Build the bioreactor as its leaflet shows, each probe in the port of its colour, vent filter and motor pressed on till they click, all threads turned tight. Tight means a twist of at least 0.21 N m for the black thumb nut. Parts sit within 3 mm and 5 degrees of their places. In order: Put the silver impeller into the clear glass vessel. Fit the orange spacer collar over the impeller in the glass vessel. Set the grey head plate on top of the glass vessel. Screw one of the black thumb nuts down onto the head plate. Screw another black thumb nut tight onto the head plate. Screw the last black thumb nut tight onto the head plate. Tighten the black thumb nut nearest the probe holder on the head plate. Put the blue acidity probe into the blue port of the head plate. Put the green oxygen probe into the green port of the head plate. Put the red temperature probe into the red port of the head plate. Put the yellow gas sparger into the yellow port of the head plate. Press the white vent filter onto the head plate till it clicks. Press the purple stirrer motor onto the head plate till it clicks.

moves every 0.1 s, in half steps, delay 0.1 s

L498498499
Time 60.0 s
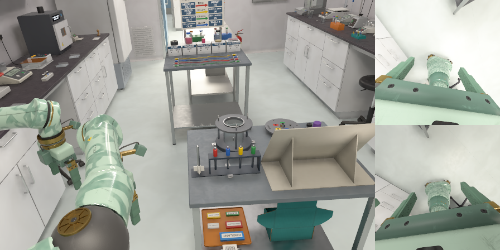C530 R450634371500600500579500439110e467576300 L401637407501600500579499439110e330591412

L487496508
R498498499 L467494523503502499500
L450492534505504496500
L438490540506506495500
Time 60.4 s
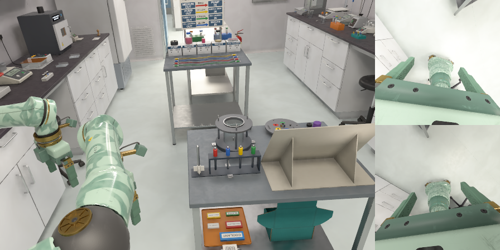C530 R450634371500600500579500439110e467576301 L397636410501600501578500438110e326590412

L436488544505506496500
L438490545505506496500
R501500498 L439490543507504497500
L437488542508504496500
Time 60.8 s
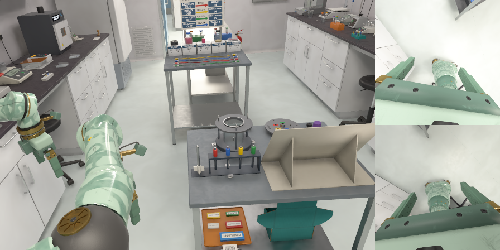C530 R450634371500600500579500439110e467576301 L383634420505600505576499435110e311591413

L444490539505504496500
L454492532504504498500
L470496518
hold
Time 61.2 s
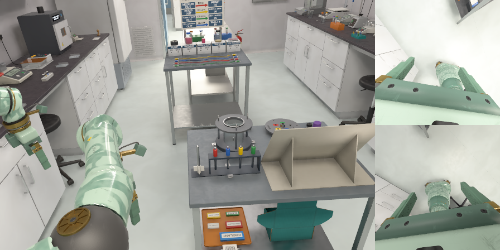C530 R450634371500600500579500439110e467576300 L372632428508599509574500432110e298591411

L500498500
hold
hold
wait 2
R498500499502500501500
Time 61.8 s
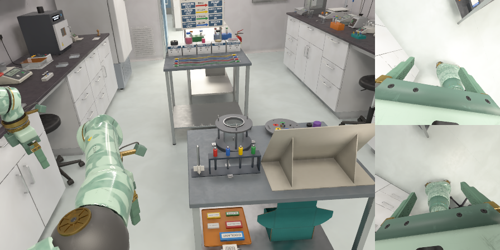C530 R450634371500600500579500439110e467576300 L371632428508599509574500432110e297591411

R496502499504502505500
R493502500503504509500e506502492
R492504502505504513500e507498490
R489504502509506516500e511498484
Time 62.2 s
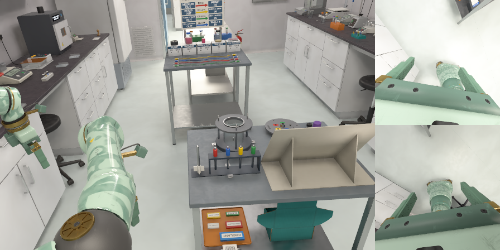C530 R449635371496600502578504438110e467577299 L371632428508599509574500432110e297591411

R484504501511508520500e515500479
R482502502513510523500e517502475
R481498504514514529500e517502475
R478494507515520532500e519504469
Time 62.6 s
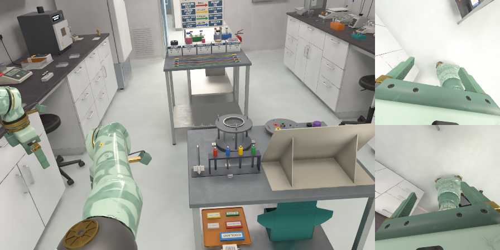C530 R446636372482598511573520434110e470577295 L371632428508599509574500432110e297591411

R478488511517524536500e520504463
R478482514518528541500e520506463
R480472518518534544500e520504460
R483462522517542550500e519506458
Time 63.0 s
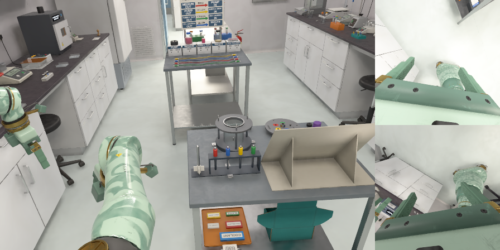C530 R441634374460587528551546427110e475577288 L371632428508599509574500432110e297591411

R488450528515550556500e518508459
R495438535513558562500e517506458
R501424542509564572500e514508461
R510412546502570582500e511504466
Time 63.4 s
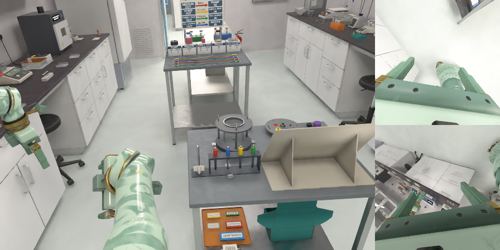C530 R439623381444562555498565424110e478578279 L371632428508599509574500432110e297591411

R519406547496572591500e508504474
R524406546490568600500e505504486
R529412539486564605500
R535420534487560607500
